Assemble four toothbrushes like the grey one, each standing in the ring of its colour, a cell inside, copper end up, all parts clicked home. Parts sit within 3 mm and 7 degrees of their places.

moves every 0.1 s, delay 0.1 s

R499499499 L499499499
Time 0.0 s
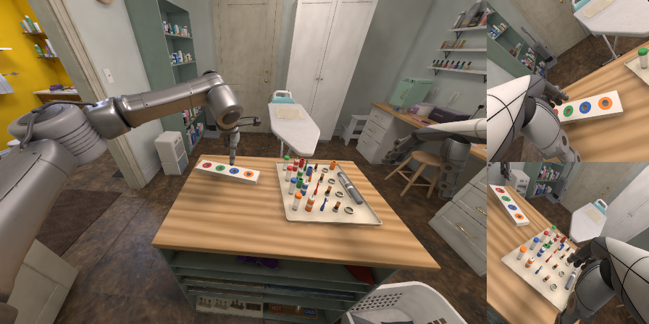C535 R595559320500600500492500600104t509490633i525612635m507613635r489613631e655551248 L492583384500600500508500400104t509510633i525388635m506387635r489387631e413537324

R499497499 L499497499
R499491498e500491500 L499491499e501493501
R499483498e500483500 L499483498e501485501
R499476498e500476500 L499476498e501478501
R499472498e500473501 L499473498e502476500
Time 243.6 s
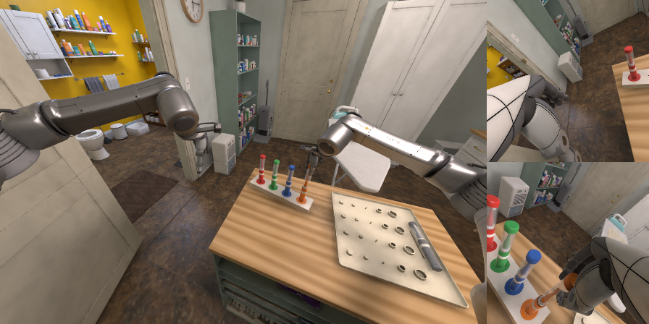C535 R576612392501600502525498597018t516532634i526566635m506567635r489547560e631565305 L466583372500600500508500400104t509510633i525388635m506387635r489387631e388536310

R500514499t498517495
R500507499t498517495
R499503498t498517495
Rt498517495
R499499499t498517495
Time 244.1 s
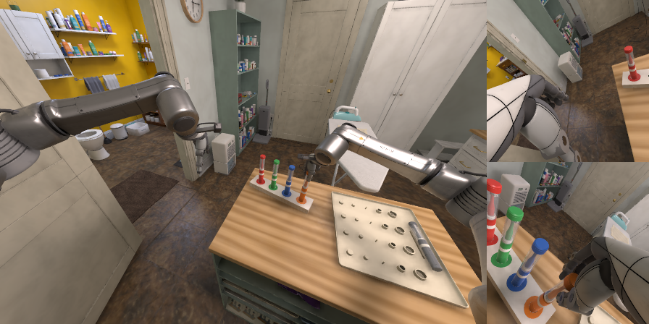C535 R576620392501600502525498597018t516532634i526566635m506567635r489547560e631568304 L466583372500600500508500400104t509510633i525388635m506387635r489387631e388536310

Rt498517495
Rt498520493i498491497m500490495
R499501498t500530489i497486495m500485493
R498503498t500531488i497485495
R498506498t500531488m499485493
R499508498t500531488
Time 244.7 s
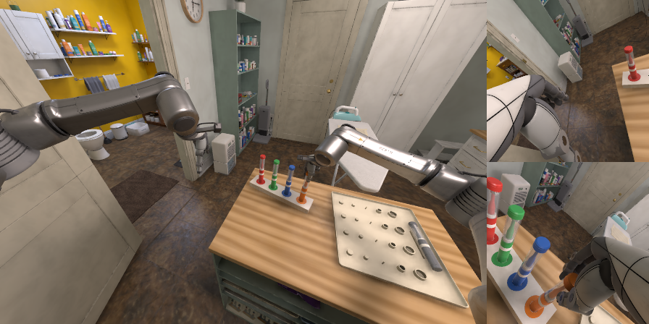C535 R576621393501600502525498597017t516533634i526566635m507567635r489547560e631569304 L466583372500600500508500400104t509510633i525388635m506387635r489387631e388536310

R500510498t500531488
R500511499t500531488
R500511499t500531488
R500510499t504532488
R501504499t504532488
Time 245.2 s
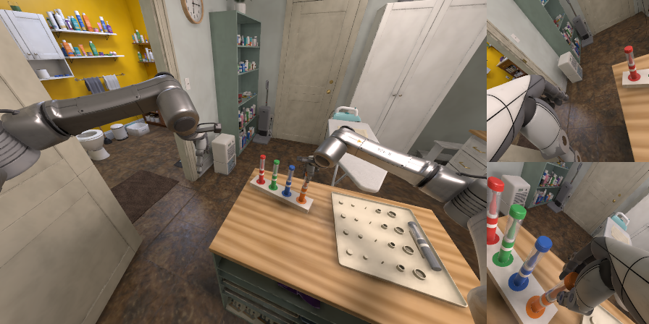C534 R575622393501600503525497597017t516533634i526566635m506566635r489547560e631570305 L466583373500600500508500400104t509510633i525388635m506387635r489387631e389536311

R501498499t504532488
R500494499t504532487
R500491498t503532487m499484493
R499491497t503531487
R499494497t503531487
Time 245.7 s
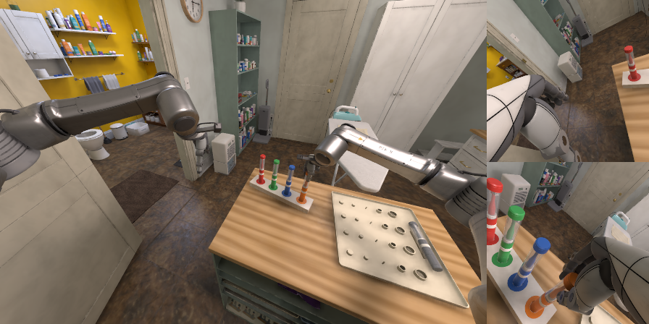C535 R575619392501600502525498597017t516533634i526566635m506567635r489547560e631568304 L466583372500600500508500400104t509510633i525388635m506387635r489387631e388536310

Rt503531487
Rt503531487
Rt503527490i498486495m501486494
Rt502522493i498489496m501488495
Rt502522493
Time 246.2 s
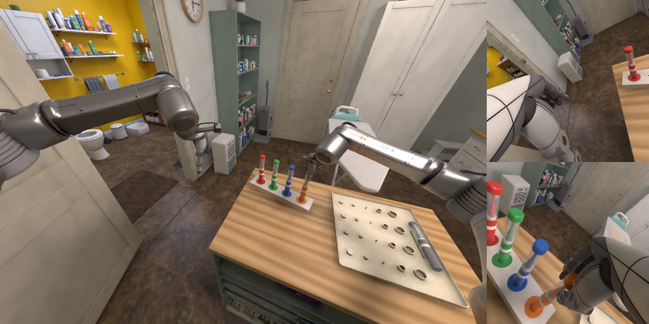C535 R575619392501600502525498597017t516534634i526567635m506567635r489547560e631568304 L466583372500600500508500400104t509510633i525388635m506387635r489387631e388536310

Rt502522492
Rt502523492
Rt502523492
R499499499t501516496i499493498m500491497
R499502499t500505499i500498499m500497499
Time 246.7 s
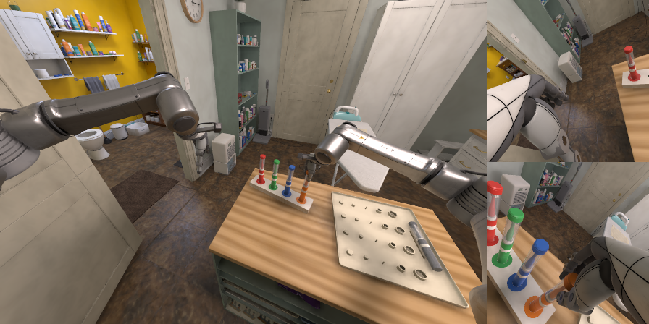C535 R575619392501600502525498597018t516533634i526566635m507567635r489547560e631568304 L466583372500600500508500400104t509510633i525388635m506387635r489387631e388536310

R499504499t500499500i500501500m500501500
hold
R499500499i500501500m500501500
Rt500500499i500501500
Rt500497500i500503500m500503500
R499497498t499493500i499508500m500508499r500498504
